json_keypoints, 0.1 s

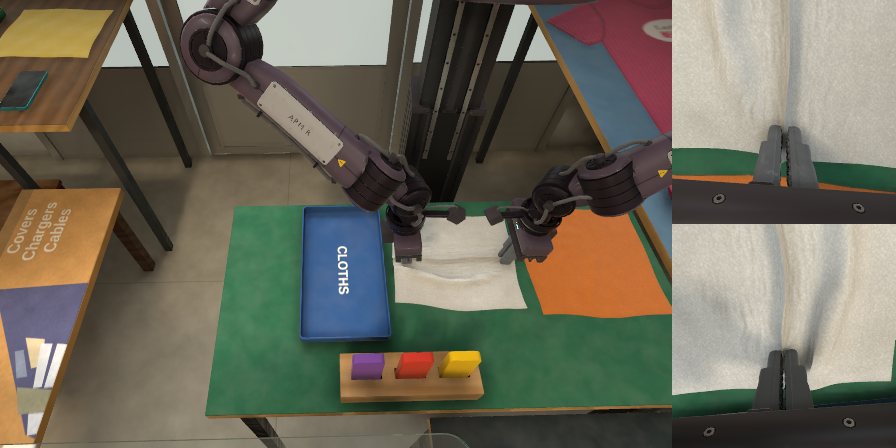R 245 -87 795, -1 14 -99, 100 6 0, 2. L 232 114 794, 0 -9 -100, -100 -6 0, 5. Base. Camera 693 -198 1539, -57 -4 -82, -7 100 0
{"right": {"points": [245.5, -103.2, 913.4, 233.5, -87.2, 794.5, 255.6, -86.0, 794.5]}, "left": {"points": [231.6, 124.7, 913.7, 219.6, 113.1, 794.2, 244.2, 114.6, 794.2]}, "base": [0.0, 0.0, 0.000]}

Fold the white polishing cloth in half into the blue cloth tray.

{"right": {"points": [245.6, -104.3, 910.0, 233.5, -88.4, 791.2, 255.5, -87.2, 791.2]}, "left": {"points": [230.5, 125.5, 910.3, 220.8, 114.1, 790.8, 240.8, 115.3, 790.8]}, "base": [0.1, 0.0, 0.000]}
